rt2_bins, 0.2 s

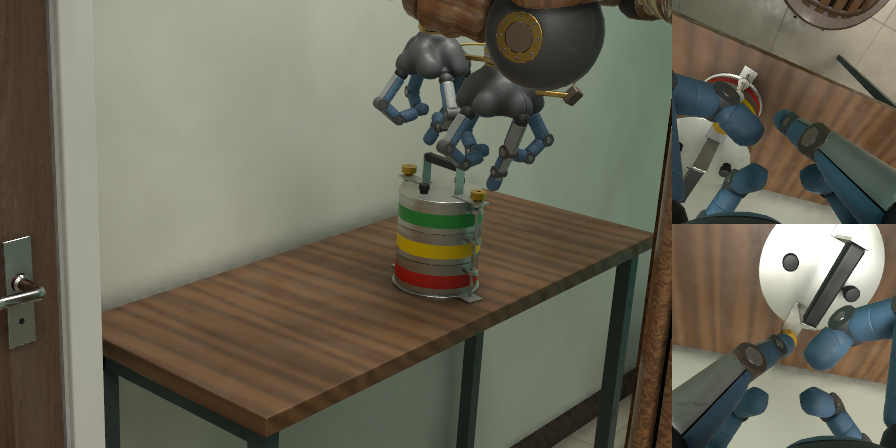R 554 -247 252, 0 0 -100, 55 83 0, 14, tips 0 0 178, 35 0 132, 0 34 132, -34 0 132. L 353 -135 237, 0 0 -100, -92 40 1, 15, tips 0 0 179, 34 0 132, 0 -35 133, -35 0 132. Camera -506 1327 711, 59 -74 -32, -77 -63 4

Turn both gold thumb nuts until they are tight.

0 131 129 128 129 129 187 237 128 128 128 128 128 128 128 128 128 128 128 128 126 120 127 128 128 123 237 128 128 128 128 128 128 128 128 128 128 128 128
